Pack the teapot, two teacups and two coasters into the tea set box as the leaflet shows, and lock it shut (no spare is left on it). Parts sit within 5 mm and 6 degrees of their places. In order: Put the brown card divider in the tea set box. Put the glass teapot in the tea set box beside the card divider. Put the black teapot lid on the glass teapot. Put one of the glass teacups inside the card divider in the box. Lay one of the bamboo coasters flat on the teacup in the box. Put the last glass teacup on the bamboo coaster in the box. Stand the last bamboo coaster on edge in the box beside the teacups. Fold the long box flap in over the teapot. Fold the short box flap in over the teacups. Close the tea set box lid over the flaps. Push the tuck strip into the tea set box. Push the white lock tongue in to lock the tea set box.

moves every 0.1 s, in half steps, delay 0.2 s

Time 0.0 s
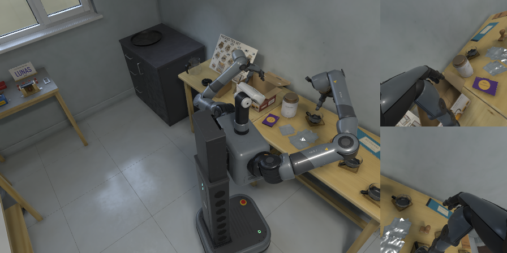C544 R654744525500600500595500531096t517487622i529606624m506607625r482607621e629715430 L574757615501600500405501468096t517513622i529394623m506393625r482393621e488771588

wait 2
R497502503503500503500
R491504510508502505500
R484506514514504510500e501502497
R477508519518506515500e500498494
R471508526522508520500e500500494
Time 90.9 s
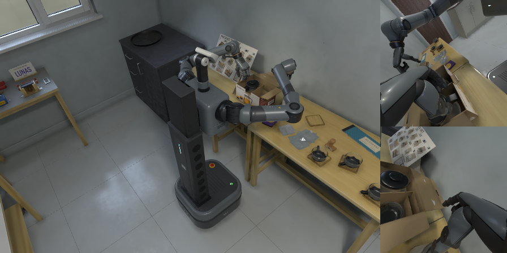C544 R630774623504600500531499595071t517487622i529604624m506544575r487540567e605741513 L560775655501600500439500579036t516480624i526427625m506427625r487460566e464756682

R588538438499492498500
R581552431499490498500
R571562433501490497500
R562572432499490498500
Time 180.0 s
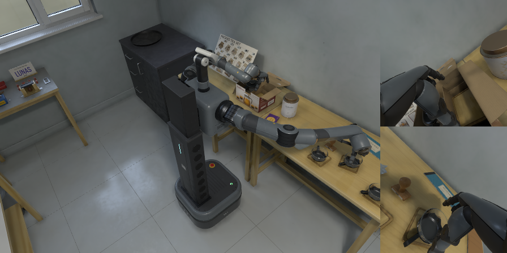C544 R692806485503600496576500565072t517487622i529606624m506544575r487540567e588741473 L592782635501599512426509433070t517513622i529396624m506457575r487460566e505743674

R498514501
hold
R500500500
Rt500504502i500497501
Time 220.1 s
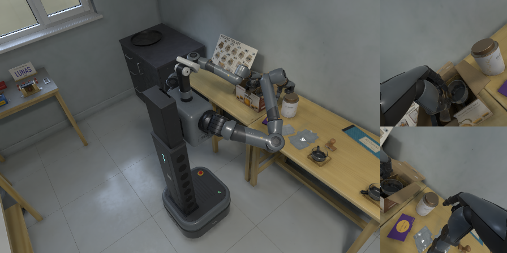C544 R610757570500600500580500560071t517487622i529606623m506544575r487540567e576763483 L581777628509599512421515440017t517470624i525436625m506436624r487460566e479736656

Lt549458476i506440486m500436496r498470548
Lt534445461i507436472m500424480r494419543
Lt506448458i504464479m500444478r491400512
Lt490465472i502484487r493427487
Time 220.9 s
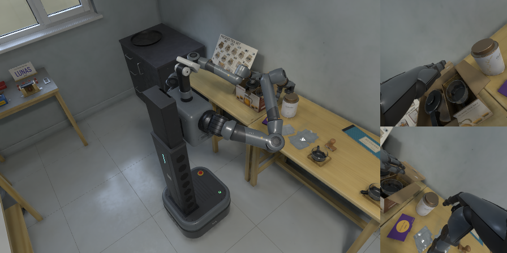C544 R610757570500600500580500560071t517487622i529606623m506544575r487540567e576763483 L581778628509599512421514440025t562400576i533362601m506353608r479361602e479736656

Lt479520515i498522514m500591455r508597466
Lt481516511i498515509m500554439r505567441
Lt486509504i499509505r501524453
Lt494504501i499505502
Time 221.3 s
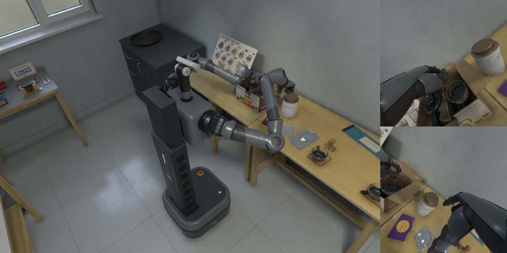C544 R610757570500600500580500560071t517487622i529606623m506544575r487540567e576763483 L581778628509599512421514440000t545416592i530383617m506456593r487455595e479736656

Lt497502500i500503501m500500495r500500494
R498500501 L499498503t499501499m500500498r500499495
R495502504499494496500 L491490510501500497500t499501500
R486506509499486492500 L480480520504502492500
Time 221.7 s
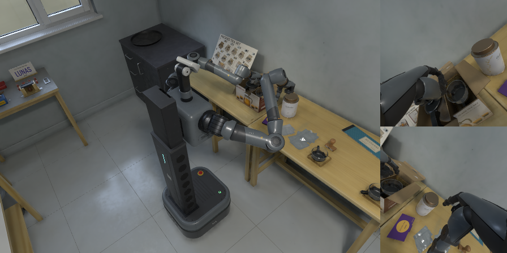C544 R610757570500600500580500560071t517487622i529606623m506544575r487540567e576763483 L581778628509599512421514440000t536422595i530390620m506460566r487464563e479736656

R476510515496476484500 L463464537508504486500
R465512521496466478500 L445452552511504483500
R458516526497458475500 L430446564514506480500
R457520529501454474500 L419450569513506478500e372480524
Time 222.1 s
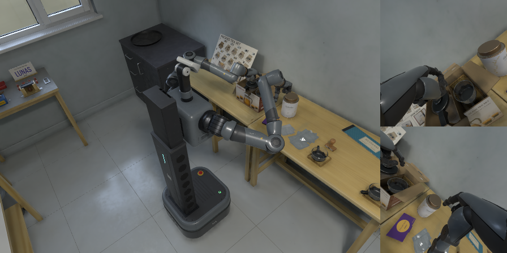C544 R607759572508600499571495570071t517487622i529606623m506544575r487540567e576764483 L576772634517597516421523443000t535423594i530390620m506460565r487463559e472735660

R457520527503454473500 L410468568512506476500e356486513
R458520526503454473500 L406494563512506476500e348494499
R460520525505454473500 L407532547512506476500e358502485
R460520525507452474500 L412566533512504476500e378510477
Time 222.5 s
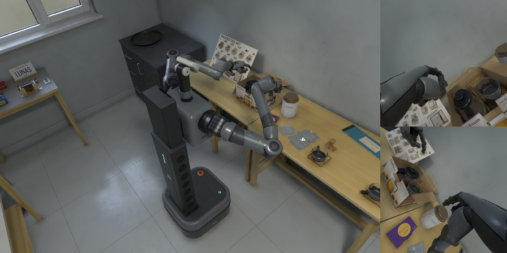C544 R599763579527596505542483589071t517487622i529606623m506544575r487540567e573768478 L558763649534591525425542450000t535423594i530390620m506460565r487463559e445732665

R463520522511452477500 L423590516512504476500e412516475
R463520522511452479500 L435604503513506478500
R463522522513452478500 L447614494510506481500
R466520523513452478500 L455616493506504487500
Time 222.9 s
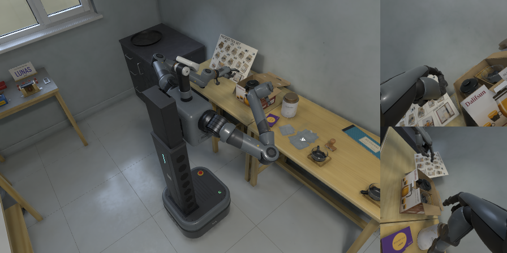C544 R591767585540589523504473596071t517487622i529606623m506544575r487540567e568773473 L541777655550580532432560457000t535423595i530390620m506460565r487463559e419733660

R468520523514454480500 L462614491
R467520521515452482500 L468610488501500497500e510554505
R467522521517450483500 L480600492502498495500
R470520522518450485500 L497588497504498494500
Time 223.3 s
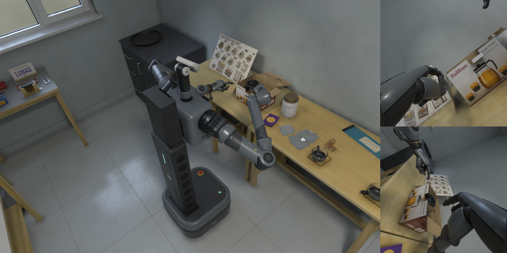C544 R584770590542580543470467590071t517487622i529606623m506544575r487540567e563777468 L532799654557575534436566462000t535423595i530390620m506460565r487463559e414743659

R472520521519452487500 L510572503504498494500
R472522523519452487500 L515558507505496492500
R477526524517456487500 L515538505
R484534525514464491500 L510522503503498497500
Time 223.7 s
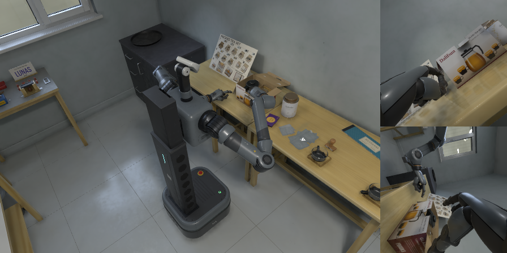C544 R576775596528566569434461564071t517487622i529606623m506544575r487540567e561778466 L531819653560570538440571463000t535423595i530390620m506460565r487463559e419756660

R497548531507480495500 L505508502
R508560533502492499500
R514560533 L500500500
R512554527
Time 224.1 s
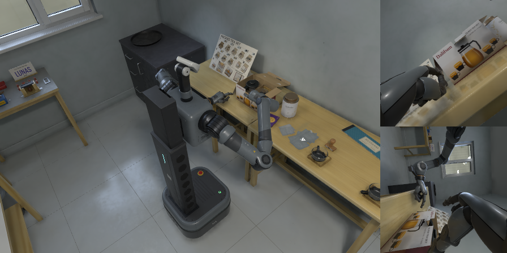C544 R573782601516559579420461546071t517487622i529606623m506544575r487540567e561786473 L533824654561568540443573463000t535423595i530390620m506460565r487463559e422763660

R510538520
R506522511
R501510504
hold
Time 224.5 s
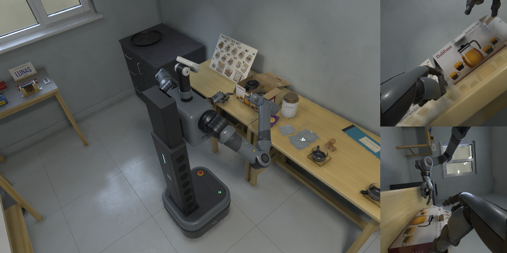C544 R576794608515559579420461545071t517487622i529606623m506544575r487540567e560790479 L533824654561568540443573463000t535423595i530390620m506460565r487463559e422763660

hold
R514502508 L512502508e512498504
R525504516 L524502519
R531506520 L532502522497500499500
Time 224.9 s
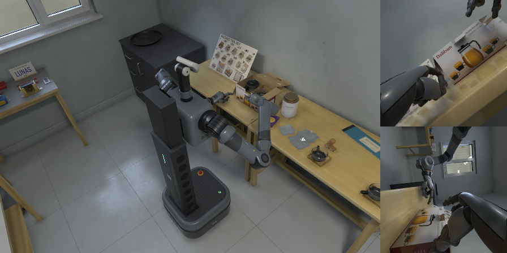C544 R576795608516559579420461545071t517487622i529606623m506544575r487540567e560791480 L533824654561568540443573463000t535423595i530390620m506460565r487463559e422763660

R531506520 L530502523
R528506519502500499500 L525498527
R523504517 L519490534500504500500
R514504510 L500474547501510502500
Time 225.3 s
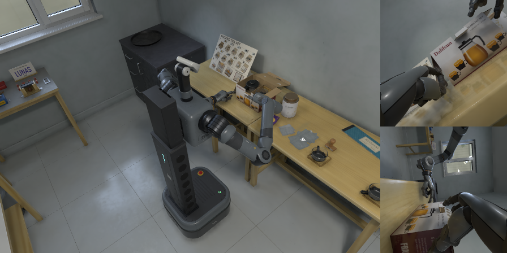C544 R582796612516559579420461545071t517487622i529606623m506544575r487540567e562791485 L539824659562568539443573462000t535423595i530390620m506460565r487463559e426764661

L484454559499514503500
L472438557497518503500
L472428545496520506500
L480418531495520510500i500499500
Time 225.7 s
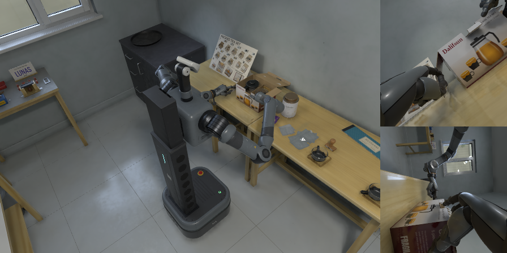C544 R586797614516559579420461545071t517487622i529606623m506544575r487540567e563791488 L539817670563569534439572467000t535423595i529391621m506460565r487463559e422756661

R502498499 L491414516494520513500i500499500
R502486499495504498500 L505416496494520517500
R504474500490510495500 L516418481492520520500
R505460507485516493500 L528432466494522524500
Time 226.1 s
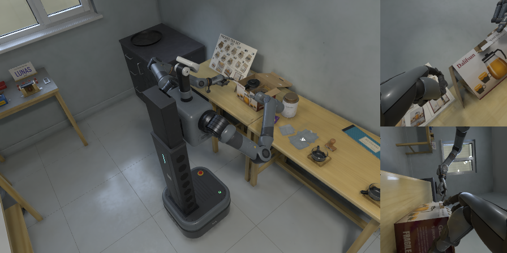C544 R586796614516559579420461545071t517487622i529606623m506544575r487540567e563791488 L536800675562575522429566474000t535423595i530390621m506460565r487463559e413738659

R502452512480522492500 L535448457495524525500
R496456518482520492500 L538470458495524525500
R491466522487516494500 L534492464496524525500
R490472525488514496500 L532502471498522524500
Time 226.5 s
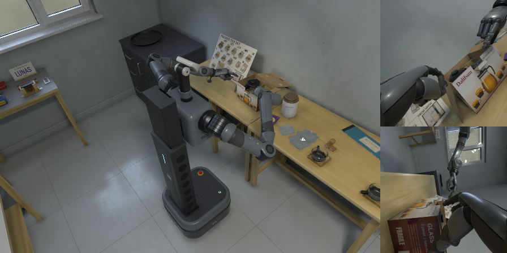C544 R587788616529567568425472559071t517487622i529606623m506544575r487540567e568784488 L541787667550586509415551485000t535423595i530390621m506460565r487463559e413730657

R485474533488512496500 L525510480498522524500e551476511
R477476543489512498500 L517520489498522524500
R472488551489512498500 L512522498501518519500
R475502552489512498500 L507516502500510513500
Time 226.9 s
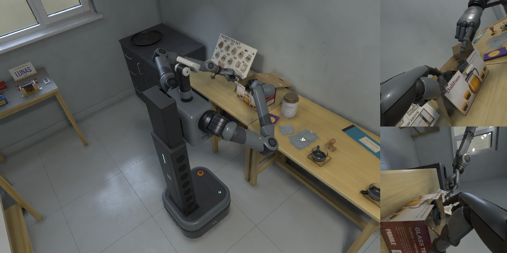C544 R585783621537571560430479568071t517487622i529606623m506544575r487540567e572779494 L547788661536593501407536497000t535423595i530390621m506460565r487463559e424724660

R476516550486512497500 L504506500500504506500
R480526544486512497500
R485532535490510497500
R492530524493506498500
